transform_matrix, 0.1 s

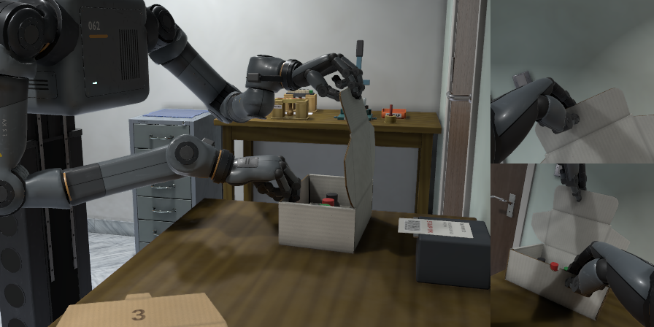R 510 17 874, 41 47 -78, 87 7 50, 0, tips 17 39 123, 24 55 125, 6 52 124, -14 43 57. L 612 83 1072, 75 -29 -60, -64 -4 -77, 0, tips 17 -40 122, 24 -56 125, 6 -53 123, -14 -43 56. Base. Camera 870 -1020 1192, -39 89 -22, 92 40 -1
right matrix: -0.285 0.865 0.412 0.510 0.881 0.068 0.468 0.017 0.377 0.497 -0.782 0.874; gripper: 0.000; thumb: 0.017 0.039 0.123; index: 0.024 0.055 0.125; middle: 0.006 0.052 0.124; ring: -0.014 0.043 0.057
left matrix: -0.196 -0.638 0.745 0.612 -0.956 -0.045 -0.290 0.083 0.218 -0.769 -0.601 1.072; gripper: 0.000; thumb: 0.017 -0.040 0.122; index: 0.024 -0.056 0.125; middle: 0.006 -0.053 0.123; ring: -0.014 -0.043 0.056
base: 0.000 0.000 0.000

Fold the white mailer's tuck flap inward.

right matrix: -0.287 0.863 0.415 0.510 0.881 0.068 0.468 0.017 0.376 0.500 -0.780 0.875; thumb: 0.019 0.061 0.114; index: 0.023 0.038 0.118; middle: 0.006 0.045 0.120
left matrix: -0.223 -0.526 0.821 0.598 -0.958 -0.035 -0.283 0.083 0.178 -0.850 -0.497 1.056; thumb: 0.018 -0.056 0.116; index: 0.023 -0.044 0.120; middle: 0.006 -0.047 0.120; ring: -0.013 -0.043 0.056
